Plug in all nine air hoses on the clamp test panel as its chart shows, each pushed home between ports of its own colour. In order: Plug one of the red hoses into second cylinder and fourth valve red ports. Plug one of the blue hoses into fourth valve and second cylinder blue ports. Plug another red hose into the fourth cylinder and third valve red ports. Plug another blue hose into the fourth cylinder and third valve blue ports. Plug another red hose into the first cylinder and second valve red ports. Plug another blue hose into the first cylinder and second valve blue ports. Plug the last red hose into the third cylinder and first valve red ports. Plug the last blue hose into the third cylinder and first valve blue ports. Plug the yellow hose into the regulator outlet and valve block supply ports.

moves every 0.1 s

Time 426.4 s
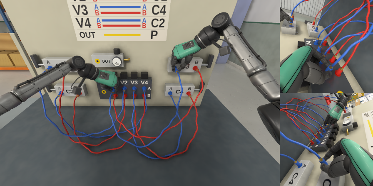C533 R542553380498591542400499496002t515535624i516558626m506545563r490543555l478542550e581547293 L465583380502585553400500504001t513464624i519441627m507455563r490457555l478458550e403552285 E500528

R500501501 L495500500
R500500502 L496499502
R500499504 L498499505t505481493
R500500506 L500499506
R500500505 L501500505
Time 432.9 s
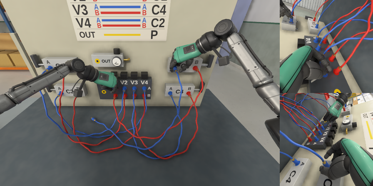C533 R542554380499585553400499500012t515528624i515566625m506544569r490540562l478540556e588556289 L463583379498584554400500496000t509452623i520456621m506456568r490459560l478460554e400551283 E500528

R499501497502500500500m500500502r500500502 Li501496502r500500501
Rm500500502r500500502 Ll501500500
Rm500500502r500500502l501500502 Lt502504501
Rt500503500i500497500m500500503r500500502l501499502
R501499502t500505500i500495500l501499502 Li501496501
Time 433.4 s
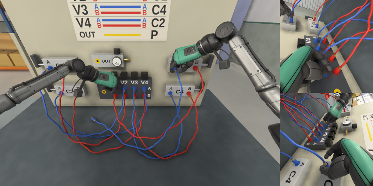C533 R542554378499583556400499500010t515529624i515565625m506543573r490540565l479540558e589557288 L464583379498584554400500496000t509453623i521455622m506456568r490459561l479460555e401551283 E500528

R500499503499500500500i501495500
R500499503t500504500i501495500
R500499501t500504500i501495500
Rt500504500i500495500
Rt500504500i500495500
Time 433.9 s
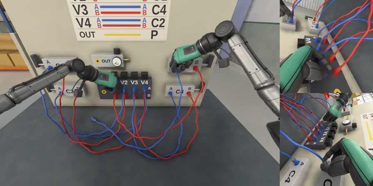C533 R542554379499583556400499500000t515536624i516558626m506544574r490540566l479539559e588556289 L464583379498584554400500496000t509454623i522453622m506456568r490459561l479460555e401551283 E500528

R500499500t500505500i500499500
R500499502t501509497i502490496r500500499
R500500505t503524490i505475489m500500497r500500497l500501498 Li500499501
R501501508t504535482i507464480l501500497
R502501510t504536480i508463478m500500497r500500497l501500497
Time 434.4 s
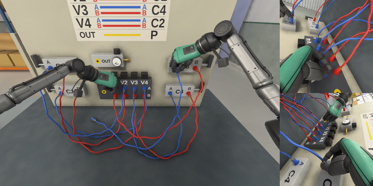C532 R542554381499583555400499500000t516538624i516555625m506544572r490540564l479539558e587555290 L463583379498584555400500496000t509455623i522452623m506456568r490459561l479460555e401552283 E500528

R503502512m500500497r500500497l501500498
R503503514m500500497r500500497l500500498 Lt502501501
R502504515501501500500m500500497r500500497l500500498
Rm500500497r500500497l500500498
hold
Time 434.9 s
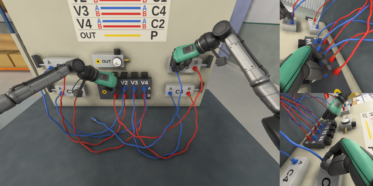C532 R542554383499583555400499499000t517538624i517555626m506544568r490540560l479539554e585554292 L464583380498584555400500496000t509455624i522452623m506456568r490459561l479460555e401552284 E500528

Rm500500497r500501497l500501498
hold
R503504510m500500497l500501498
R502503505 Li499500500
R501503501m500501498r500501499l500501499
R500502499
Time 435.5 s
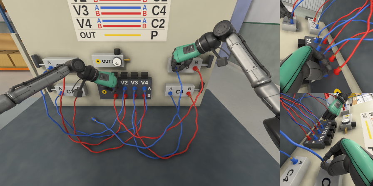C532 R542554382499583556400499500000t516538624i516555625m507544563r490541557l478541551e586555290 L464583379498584555400500496000t509455624i521453623m506456568r490459561l479460555e401552283 E500528

R500501497
R500501497r499502499
hold
hold
R500500499t504535481i508465479 Li501499500m500500501
R500499499t502524489i505475488m500500502r500499502l500500501 L500498499t502505501i501496501m500501502r500500501l500500501
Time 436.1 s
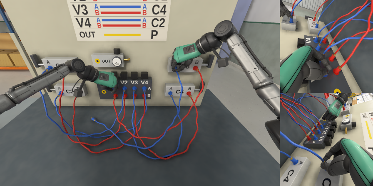C533 R542554381499583556400499500000t516538624i516555625m507545563r490543556l478541551e587555289 L464583379498584554400500496000t509455624i521453623m506456568r490459561l479460555e401551282 E500528

R501495497t500504498i501495497m500499507r500499504l501498506 L500494497t502512502i500488502m500501505r500501503l500500502
R501488493t499492500i499508500m500497508r500498508l501498507 L500488495500499500500t502516502i500483502m500500506r500501505
R503478486500502500500t499490500i499510500m500499508r500499505l501498506 L498481492501496500500i498486501r500502503l500500502
R508470479501505500500t500490501i499511501l500500504 L495478489501491500500t501507500r500500502
R516475470501511499500t500495500i499505500m500501503r500500502l500500502 L487489488501486500500t502503499i498498500r500500501l500500502
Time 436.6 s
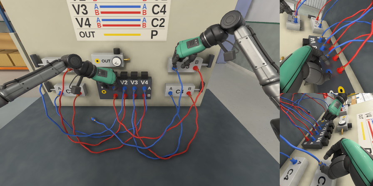C533 R544546376501583556400499504009t515530624i515564625m507543573r490541563l479539559e589553288 L462576376494583555401500489010t511471626i520435625m506456574r490460565l479460557e397549281 E500528

R524486464500517499500t500499500i500501500 L480504489501483501500t502501499i498500500
R529498461500519500500i500499500r500500502 L477518492502481501500
R531506461501520500500r500500502 L478524495502481500500t501500500i498500501l500501501
R532509460500520499500 L478525495502481500500t501500500i498500500
R532509460500520499500 L476522493502481501500i498500500
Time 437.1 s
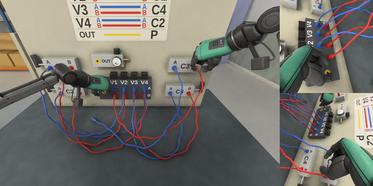C533 R557544358519581555406499533011t515529624i515565626m507543574r490541565l478539560e607559273 L452583373478582553408500461011t513472625i517435625m506456574r490460566l478460559e389550272 E500528

R532507459500520500500 L474521492502481501500
R532506459500520500500 L474522493502481500500t501500500
R534506461500520499500 L478525494502481500500i499500501
R534507462500519499500 L482527496502481501500
R529507465500517500500 L487527497501483501500i499501500e503509501
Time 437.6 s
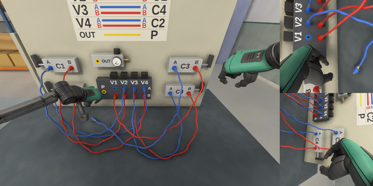C533 R577548335540580545426499567011t515529624i515565626m507543574r490541566l478539560e623555247 L438597369458580543429502429011t515472625i515434626m506456574r490460566l478461559e386555267 E500528

R522506470500515500500e510496465 L492525498501486501500e505508503
R514505476499512499500 L496523499501491500500
R509504481499509499500 L498520501
R504501489 L499513501
R502500495500502500500
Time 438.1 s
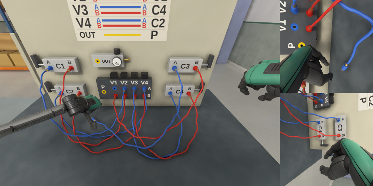C533 R585550323548579537439499580011t515529624i515565626m507543574r490541566l478539560e625558237 L435608368453580538440502420011t515472625i515436625m506456574r490460566l478461559e388559267 E500528

L500500499
hold
hold
hold
L501505499498502498500
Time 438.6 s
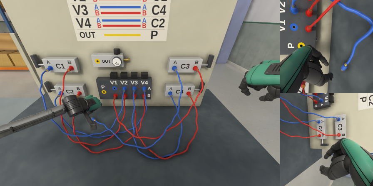C533 R585550322548580537440499580011t515529624i515565626m507543574r490541566l478539560e625558237 L435609368453580538440502420011t515472625i515436625m506456574r490460566l478461559e388559267 E500528

L501511498495504495500
L500516498493506492500
L498518499493507492500
L499521500496504495500
L499523500
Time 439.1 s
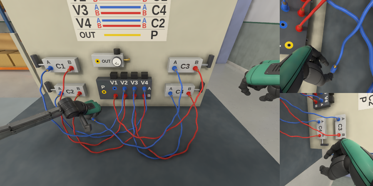C533 R585550322548580537440499580011t515529624i515565626m507543574r490541566l478539560e625558237 L435617367465587534433502426011t515472625i515436625m506456574r490460566l478461559e387559267 E500528

L500518500
L500510500
L500503500
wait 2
L500503500t502496500i500503500
L500504499t502494500i501505500
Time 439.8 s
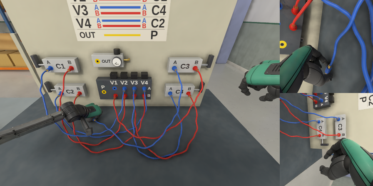C532 R585550322548580537440499580011t515529624i515565626m507543574r490541566l478539560e624558238 L435622367465587534433502425010t513472625i515436625m506456574r490460566l478461559e388562267 E500528

hold
Lt502493500i501506500
Lt502494500i501507500
Lt502494500i501507500
L498504499t502493498i501508498
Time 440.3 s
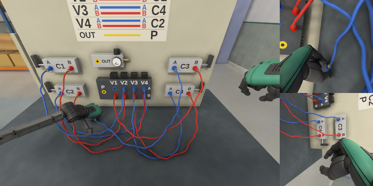C532 R585550322548580537440499580011t515529624i515565626m507543574r490541566l478539560e624558238 L436622368465587534433503426003t514466625i515439627m506456574r490460566l478461559e388562267 E500528

Lt503483494i503517493m500500497r500499498l501500498
L498504499499500500500t504474488i505527487r500500497
Lt504473488i506529486m500500497l501500497
L499504499t504470486i506532484m500500497r500500497
L499503499t505466483i507536480m500500497r500500497l501500498
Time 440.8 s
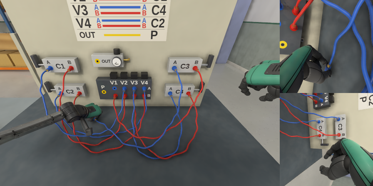C532 R585550322548580537440499580011t515529624i515565626m507543574r490541566l478539560e624558238 L436622367465587534433503426000t514463624i515440626m506456571r491460563l479461557e388562267 E500528

L499502499t506465482i508536479m500500497l500500498
L499500499m500500497r499500497l500500498
L499498499m500500497l500500498
L500494499
L501488500500501500500t505471486i506530485m500500497r500499497l500499498
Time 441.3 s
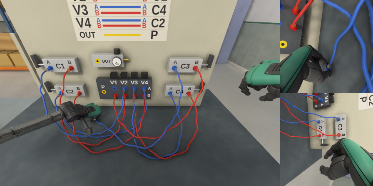C533 R585550322548580537440499580011t515529624i515565626m507543574r490541566l478539560e625558237 L435621367465588534433502426000t514463624i516441625m507456566r490460559l479461554e388561266 E500528

L502479499501506501500t504479491i504522490m500500497l500499498
L505471497502511501500t503483494i503518493l500499498
L509466495503514502500m500499498r500499499
L514464493503516502500t504481493i501519492l500499499e492482496
R500500500 L520466491502517502500i503519493r500498499
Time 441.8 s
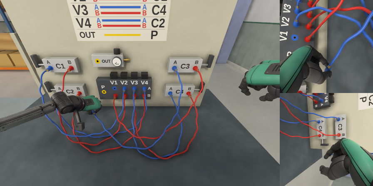C533 R585550322548580537440499580011t515529624i515565626m507543574r490541566l478539560e625558237 L440606365470585544420503440002t513465624i517441625m507455563r490459556l478459551e384554264 E500528

L525470491502517501500t504476490i503522490
L528473491503517501500t505473489i502526488
L529474494503517502500t506470486i502530485
L524472502503517502500t508473488i501528486
L518470511503518501500t508480492i502521491m500500499r499499499l500499499
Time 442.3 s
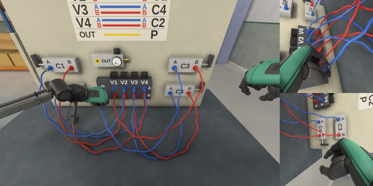C533 R585550322548580537440499580011t515529624i515565626m507543574r490541566l478539560e625558238 L454591363483581556405502468001t512463624i516441626m507455563r490457556l478459551e384550266 E500528

L518473517503517501500l500499500
L521479520502517502500t506475490i504524490
L519490523502515502500t504471487i505527487m500500501
L514500525502512501500t504468485i506530485r500500501
L508505522502507500500t505466483i505534481
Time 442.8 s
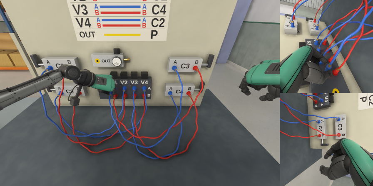C533 R585550322548580537440499580011t515529624i515565626m507543574r490541566l478539560e624558237 L463583374497579562400500496001t515464624i517441626m507455563r489457555l478458551e394550277 E500528

L503505517t506464482i506536480
L500504509t506464481
Lt505471487i506529486m500500499r500500499
L500500500t503478491i504522491l500500499
Lt502483494i503517493
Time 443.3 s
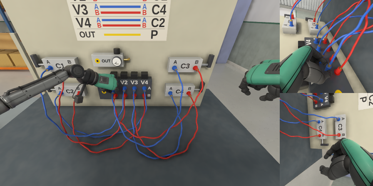C533 R585550322548580537440499580011t515529624i515565626m507543574r490541566l478539560e625558237 L464584379499578563400500498001t516464624i516441626m507455562r490457555l478458551e397551280 E500528

Ll501500500
Li503518493
hold
hold
hold
L499499504499504501500
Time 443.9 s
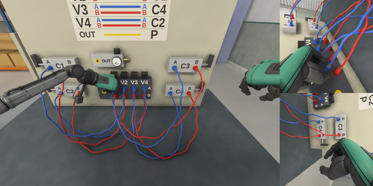C533 R585550322548580537440499580011t515529624i515565626m507543574r490541566l478539560e625558237 L464584379499578563400500498002t515464624i516441625m507455562r490457555l478458550e397551280 E500528

L499498507498507501500
L500498506498505500500
hold
hold
hold
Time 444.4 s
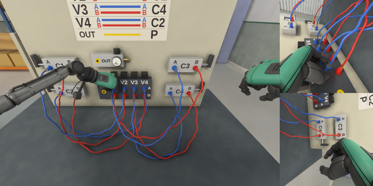C533 R585550322548580537440499580011t515529624i515565626m507543574r490541566l478539560e625558237 L464584381502579561400500504002t515464624i516441625m507455562r490457555l478458550e400551282 E500528

hold
hold
Lt501483493m500500501
L500500499
hold
hold
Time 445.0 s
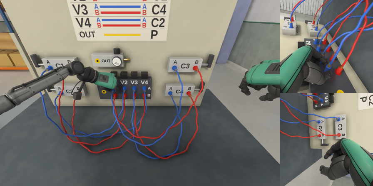C533 R585550322548580537440499580011t515529624i515565626m507543574r490541566l478539560e625558237 L464584381502579561400500504002t515464624i516441625m507455563r490457555l478458550e400551282 E500528

hold
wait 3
L500500501
L500500503
L500500505
L500500506t500483494
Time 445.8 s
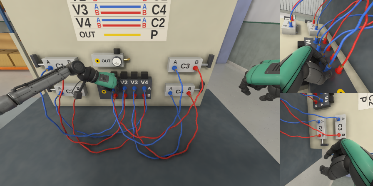C533 R585550322548580537440499580011t515529624i515565626m507543574r490541566l478539560e625558237 L464584383502579561400500504002t515464624i516441625m507455563r490457555l478458550e401552283 E500528

L500500505
L500499503e502496502
Lt501481493i504520492
Lt501477491i504523490
Lt502474489i505527487
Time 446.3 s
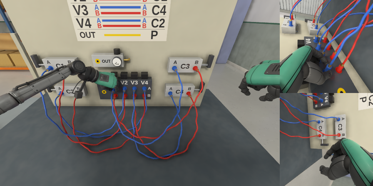C532 R585550322548580537440499580011t515529624i515565626m507543574r490541566l478539560e625558238 L464584384502579561400500504001t515464624i520442626m507455563r490457555l478458550e402551284 E500528

Lt503470487i503529485
L502499500500501500500t504468485i503531483
Lt505465483i506533482
Lt505464482i507535481
L500499502
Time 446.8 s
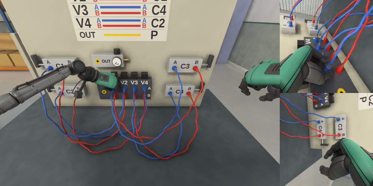C533 R585550322548580537440499580011t515529624i515565626m507543574r490541566l478539560e625558238 L464584384503579561400500505001t514464624i516442625m507455563r490457555l478458550e402551284 E500528

L500499503
L500499504
L500499504
hold
hold
L500500503501498500500
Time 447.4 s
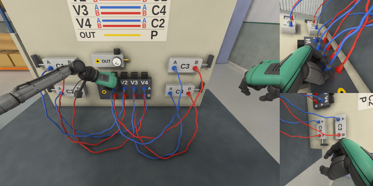C532 R585550323548580537440499580011t515529624i515565626m507543574r490541566l478539560e625558238 L464584384503580561400500505001t514464624i516442625m507455563r490457555l478458550e403551285 E500528

L501500504501496500500
L500500505501496500500
L500500506
L500500505
hold
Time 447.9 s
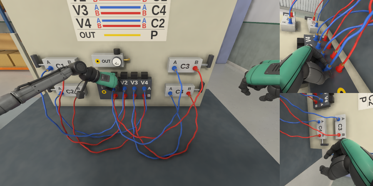C532 R585550323548580537440499580011t515529624i515565626m507543574r490541566l478539560e625558238 L464585385500579561400500501001t514464624i516442625m507455563r490457555l478458550e403551285 E500528

hold
hold
hold
L499499502t503475490i504524489
L499499501t501494498i501506498
Lt500501500i500499500
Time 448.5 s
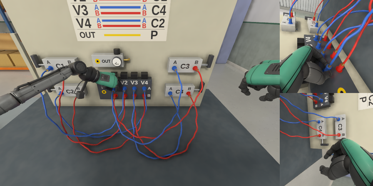C532 R585550322548580537440499580011t515529624i515565626m507543574r490541566l478539560e624558238 L464585385500579561400500501002t514465624i516441626m507455563r490457555l478458550e402551284 E500528

Lt500501500i500499500
Lt500502500i500499500
L500500500t500502500i500499500
L501500494498500500500t500506500i499496500m500500502r500501502l500501502
L501500488496500500500t500504500i499495499m500502506r500502506
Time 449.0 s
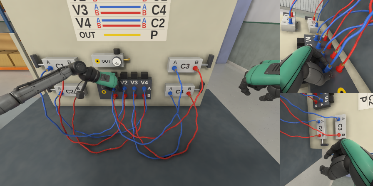C533 R585550322548580537440499580011t515529624i515565626m507543574r490541566l478539560e624558237 L464585384500580561400500501007t515468624i516438626m507455563r490457556l478458551e402551284 E500528

L501499486496500500500i499497499m500501504r500501504l501502505
L501499486496500500500m500501507r500501507l501502506
L501500491497500500500r500501505
Li500501500m499500505r500501504l500500503
Lr500500502l500500502
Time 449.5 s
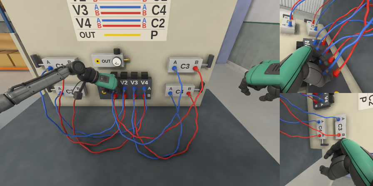C533 R585550322548580537440499580011t515529624i515565626m507543574r490541566l478539560e625558238 L464585379500583556400500500010t515471624i515435625m507456571r490459564l479460557e400550282 E500528

Lm500500502r500500502
Lt501498500
L500498500t501496500i500503500m500500501l501501501
Lt500496500
L500498501t500496500i500503500
Lt500496500i500504500
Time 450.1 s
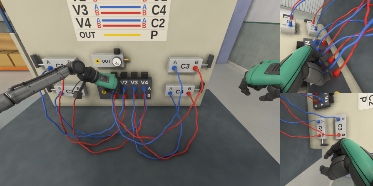C533 R585550322548580537440499580011t515529624i515565626m507543574r490541566l478539560e625558237 L465584379500583556400500500005t515467624i516437625m506456574r490459566l479461560e400550283 E500528

L500499500t500496500
Lt500496500i500504500
L500499500t500501500i501504500
L501499501i501504500
L500499504i501504500
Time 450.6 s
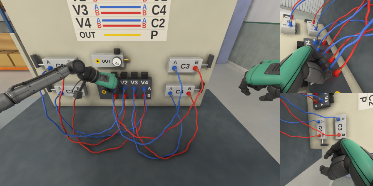C533 R585550322548580537440499580011t515529624i515565626m507543574r490541566l478539560e625558237 L465584379500583556400500500000t515465624i516443625m506456574r490459566l479461560e400550283 E500528

L498500508i500504500
L498500509t500492498i500506498r500500499
L497500509t501480493i503517492m500500497r500500497l500500498
L496501511t502467485i506528484
L496502512t502464481i506533479m500500497r500500497l501500497
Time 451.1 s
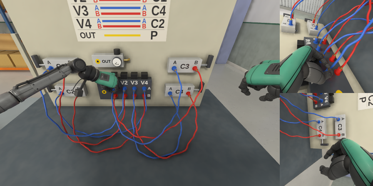C532 R585550323548579537440499580011t515529624i515565626m507543574r490541566l478539560e624558238 L464584382500583555400500501000t518464624i519445625m506456572r490460564l479461558e402550285 E500528

L497502512t501467484i504531482m500500497r500500497l501499497
R500501504499500500500 L496501512m500500497
Lt502466483i506532481m500500497r500500497l500500498
Lt502465482i506533480m500500497r500500497l500500498
L496502511
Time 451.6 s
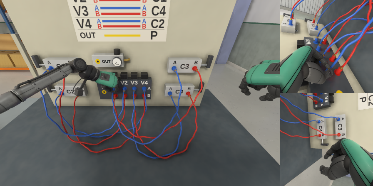C532 R585550323548580537440499580011t515529624i515565626m507543574r490541566l478539560e625558239 L464584383501583555400500501000t518463624i517446625m506456567r490460560l479461555e403550286 E500528

L496503512t502464482m500500497r500499497l500499498
L496504511
L496503512
L497503512i506534480m500499498r500499498l500499499
L496502512
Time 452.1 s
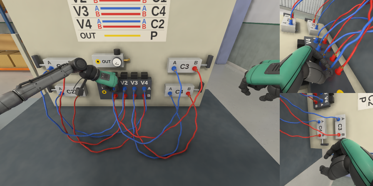C532 R585550323548580537440499580011t515529624i515565626m507543574r490541566l478539560e625558239 L464584384501583555400500501000t518463624i517446625m506456565r490459557l479460552e404550287 E500528

L495502511
L494503511t502465481r499499499l500499499
hold
R499501504
L496503511
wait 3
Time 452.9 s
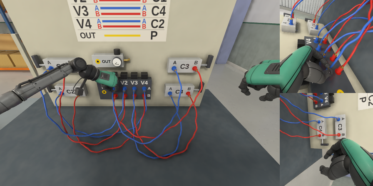C532 R585550323548580537440499580011t515529624i515565626m507543574r490541566l478539560e625558239 L464584383501583555400500501000t518462624i517445625m506455563r490457556l478458551e404550287 E500528

L497503506
L498502502
L500502498e494497497
L500502496
L500501496
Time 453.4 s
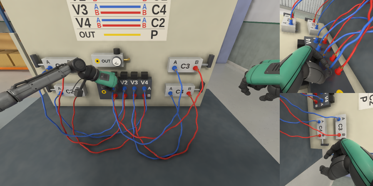C533 R585550322548580536440500580011t515529624i515565626m507543574r490541566l478539560e625558237 L464584381500583556400500500000t516462624i517445625m506455563r490457556l478458551e402549283 E500528

Lt503468484i506532482r500499500
Lt504465482i507535479
hold
Lt504466483
L501500498t502475489i505526487m500500502r500501502l500501501
Lt500494497i501507496m500501507r500501504l501502505
L500495496t500507500i499492500m500501506r501504507
L500489493t500509500i499490500m500501508r500502508
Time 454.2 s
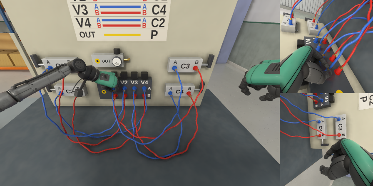C533 R585550322548580536440500580011t515529624i515565626m507543574r490541566l478539560e625558237 L464584381500583556400500500000t515464624i516444625m506456569r490459560l478460555e401549283 E500528

L497478488500499500500t500510501i499489501l500500502
L493472484500497500500t499505501i499495501l500500502
L485470477500491500500t500501500m500500502
L477474471501486501500t500499500i500501500r500500501l500500502
L470481466501483501500
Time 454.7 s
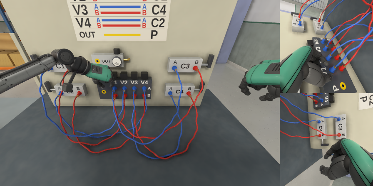C533 R585550322548580536440500580011t515529624i515565626m507543574r490541566l478539560e625558237 L458570371493582556401499488011t515471624i515434626m506457574r490460566l478460558e391544275 E500528

L467487465501483500500e469489463
L466489464500483500500e472489461
L467488464500482501500l501501501
L469485464500482501500
L470483464501483500500
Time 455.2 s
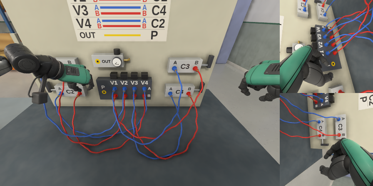C532 R585550323548580536440500580011t515529624i515565626m507543574r490541566l478539560e625558238 L440564352474581553410499457010t515471624i515435626m506457574r490460566l479461559e377539255 E500528

L469480465501483501500
L469480466500482501500
L468480467500482501500
L467481468500483500500
L470484470500484500500
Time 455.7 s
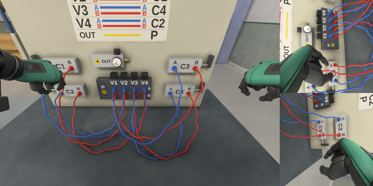C532 R585550323548580536440500580011t515529624i515565626m507543574r490541566l478539560e625558238 L423553333459580544427500432010t515471624i515435626m506457574r490460566l479461559e372537236 E500528

L475488473500486501500
L483493478500490501500
L490496483499493501500
L496498491499496500500
hold
